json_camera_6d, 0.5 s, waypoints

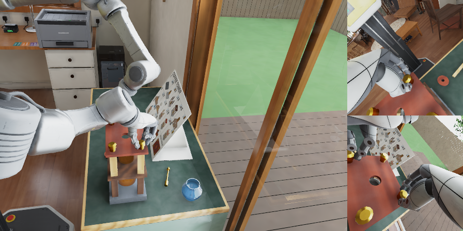R -108 89 875, -8 82 57, 66 -39 65, 19, tips 15 32 134, 26 68 135, 7 67 136, -11 47 60. L -231 12 967, -9 81 57, 100 7 6, 19, tips 16 -32 134, 26 -68 135, 6 -66 135, -11 -47 60. Base. Camera 866, 9 -82 -57
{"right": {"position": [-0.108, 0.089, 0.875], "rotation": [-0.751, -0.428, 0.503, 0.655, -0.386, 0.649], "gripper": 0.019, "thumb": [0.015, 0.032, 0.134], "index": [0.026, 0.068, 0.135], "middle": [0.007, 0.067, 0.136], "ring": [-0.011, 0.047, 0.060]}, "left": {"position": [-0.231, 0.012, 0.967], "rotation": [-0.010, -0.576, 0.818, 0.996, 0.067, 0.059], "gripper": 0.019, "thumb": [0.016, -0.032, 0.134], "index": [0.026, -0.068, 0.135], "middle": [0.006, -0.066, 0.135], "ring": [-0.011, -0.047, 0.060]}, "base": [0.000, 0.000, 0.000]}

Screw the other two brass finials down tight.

{"right": {"position": [-0.108, 0.089, 0.875], "rotation": [-0.847, -0.363, 0.388, 0.524, -0.451, 0.723], "gripper": 0.026, "thumb": [0.015, 0.028, 0.134], "index": [0.026, 0.072, 0.135], "middle": [0.007, 0.072, 0.136], "ring": [-0.011, 0.047, 0.060]}, "left": {"position": [-0.231, 0.011, 0.967], "rotation": [-0.167, -0.576, 0.800, 0.982, -0.023, 0.189], "gripper": 0.025, "thumb": [0.015, -0.028, 0.134], "index": [0.027, -0.073, 0.135], "middle": [0.006, -0.070, 0.135], "ring": [-0.011, -0.047, 0.060]}, "base": [0.000, 0.000, 0.000]}
